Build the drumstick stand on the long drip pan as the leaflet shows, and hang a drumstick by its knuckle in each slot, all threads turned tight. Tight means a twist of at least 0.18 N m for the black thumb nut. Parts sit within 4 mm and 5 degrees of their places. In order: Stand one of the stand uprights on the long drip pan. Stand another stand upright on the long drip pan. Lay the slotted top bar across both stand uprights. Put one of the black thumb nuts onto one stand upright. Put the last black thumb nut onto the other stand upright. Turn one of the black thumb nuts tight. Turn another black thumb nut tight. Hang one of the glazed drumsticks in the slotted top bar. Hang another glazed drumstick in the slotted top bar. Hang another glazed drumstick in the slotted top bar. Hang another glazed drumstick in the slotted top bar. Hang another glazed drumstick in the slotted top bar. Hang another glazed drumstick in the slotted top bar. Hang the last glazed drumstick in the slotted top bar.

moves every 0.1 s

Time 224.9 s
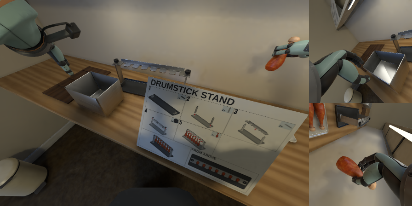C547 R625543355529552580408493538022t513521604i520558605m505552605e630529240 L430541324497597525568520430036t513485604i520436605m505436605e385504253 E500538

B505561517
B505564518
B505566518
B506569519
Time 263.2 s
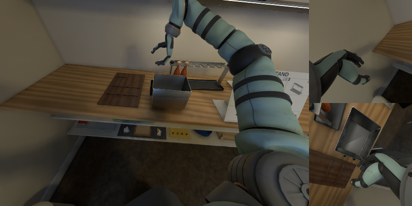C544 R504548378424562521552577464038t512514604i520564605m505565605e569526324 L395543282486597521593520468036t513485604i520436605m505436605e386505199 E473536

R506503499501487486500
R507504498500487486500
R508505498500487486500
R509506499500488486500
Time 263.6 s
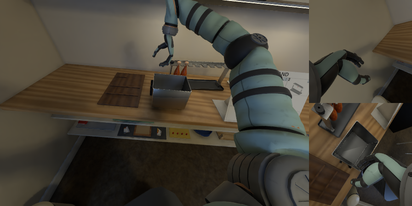C544 R507550378434575509571566475038t512514604i520564605m505565605e563521324 L395543282486597521593520468036t513485604i520436605m505436605e386505199 E473536

R510506499500488486500
R511507498500488485500
R511507498500488485500
R510507498500487486500
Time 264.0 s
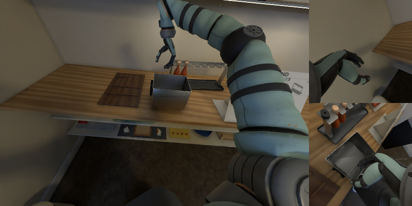C544 R512555377454589497588546492038t512514604i520564605m505565605e557517323 L395543282486597521593520468036t513485604i520436605m505436605e386505199 E473536

R510507498500487485500
R510508498500488485500
R510508498500488486500
R511508498500488485500
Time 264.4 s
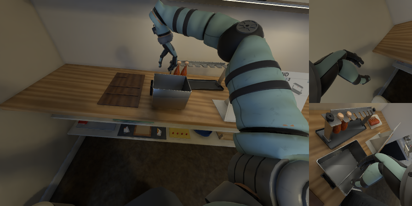C544 R517559377476596489596525510038t512514604i520564605m505565605e554515322 L395543282486597521593520468036t513485604i520436605m505436605e386505199 E473536

R510507497500488485500
R509507497499488486500
R509507498499490488500
R507505498500493491500
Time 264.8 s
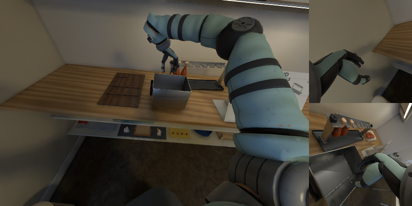C544 R522563376498599486596505526038t512514604i520564605m505565605e552514322 L395543282487597521593520468036t513485604i520436605m505436605e386505199 E473536

R505502498500495494500
hold
R501499499
hold
hold
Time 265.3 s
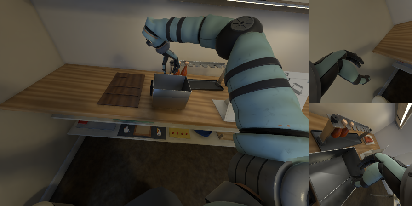C544 R523564376504599486595500531038t512514604i520564605m505565605e552513321 L395543282486597521593520468036t513485604i520436605m505436605e386505199 E473536

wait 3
R502499499
R502500499
hold
hold
R501498499
hold
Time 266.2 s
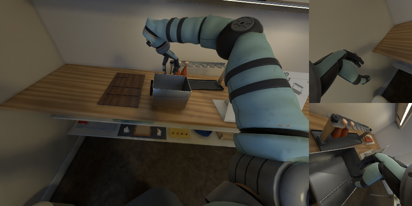C544 R524564376504599486595500531038t512514604i520564605m505565605e552513321 L395543282487597521593520468036t513485604i520436605m505436605e386505199 E473536

B500497499
B501491497
B502484495
B502478494
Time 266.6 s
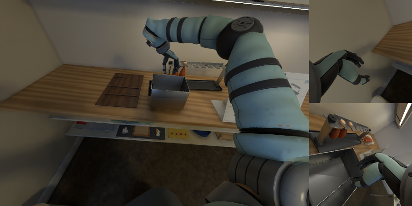C543 R524564377505599487595500531038t512514604i520564605m505565605e553514323 L395543282487597522593520468036t513485604i520436605m505436605e388505200 E473536

B503471492
B504465490
B504460488
B504454486
